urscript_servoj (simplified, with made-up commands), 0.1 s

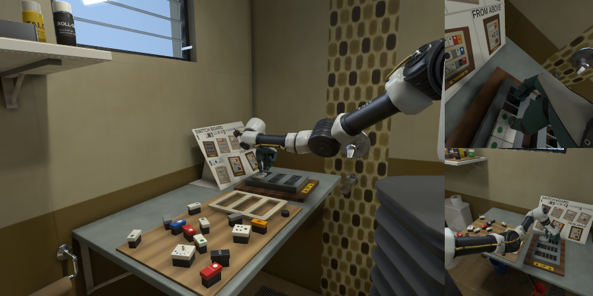R joints 38 44 44 -3 -88 88, 379 -721 76, 1 -1 -100, -46 -89 0, 38, tips 13 19 124, 24 72 125, 6 72 125, -10 41 66, -21 39 60. Torso joints 365. Base. Camera 380 446 393, 15 -97 -18, -99 -15 -4
servoj([0.6599, 0.7652, 0.7688, -0.0561, -1.5304, 1.5433])
rq_move(155)
set_thumb([0.013, 0.019, 0.124])
set_index([0.024, 0.072, 0.125])
set_middle([0.006, 0.072, 0.125])
set_ring([-0.010, 0.041, 0.066])
set_little([-0.021, 0.039, 0.060])
set_torso([0.365])
set_base([0.000, 0.000, 0.0000])

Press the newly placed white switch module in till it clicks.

servoj([0.6763, 0.7423, 0.6903, -0.0841, -1.4712, 1.5541])
rq_move(161)
set_thumb([0.015, 0.021, 0.124])
set_index([0.024, 0.072, 0.126])
set_middle([0.006, 0.073, 0.125])
